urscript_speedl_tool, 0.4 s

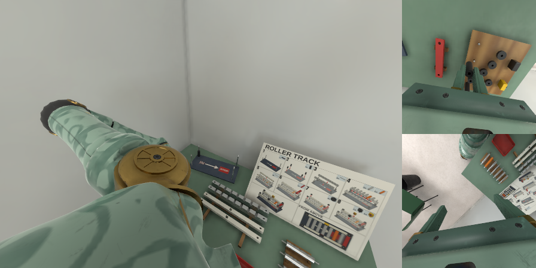R 362 87 -139, 0 100 0, -31 0 95, 110. L -169 549 443, 0 100 1, -59 1 -81, 17. Base. Head 72 32. Camera 1444, 0 52 85, 100 0 0

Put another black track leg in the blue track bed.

speedl(in_tool([0.000, 0.000, 0.000, 0.00, 0.00, 0.00]), a=5) # right
rq_move(0) # right
speedl(in_tool([-0.026, -0.217, -0.089, 0.00, 0.00, 0.00]), a=5) # left
rq_move(255) # left
set_base([0.000, 0.000, 0.000])
set_head([0.00, 0.00])
